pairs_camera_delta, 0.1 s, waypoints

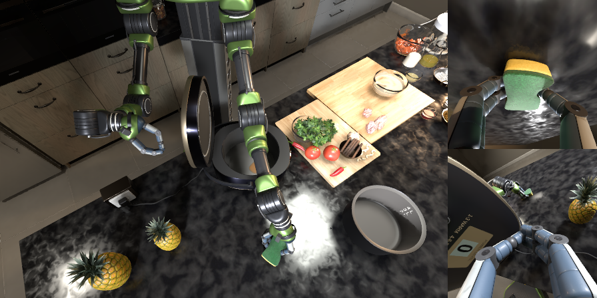R -215 -2 779, 75 61 27, -64 77 2, 0, tips 0 -3 144, 12 5 146, -12 5 146. L 194 371 867, -8 77 64, 81 43 -41, 36, tips 0 28 146, 12 -24 147, -12 -26 147. Camera 967, -6 -52 -86

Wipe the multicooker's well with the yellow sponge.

R: position x=-1 y=-4 z=-7 thumb thumb_x=+0 thumb_y=+1 thumb_z=+0 index index_x=+0 index_y=+0 index_z=-1 middle middle_x=+0 middle_y=+0 middle_z=-1 | L: position x=+0 y=-3 z=-5 grip=-12 thumb thumb_x=+0 thumb_y=-4 thumb_z=-1 index index_x=+0 index_y=+2 index_z=+0 middle middle_x=+0 middle_y=+4 middle_z=-1
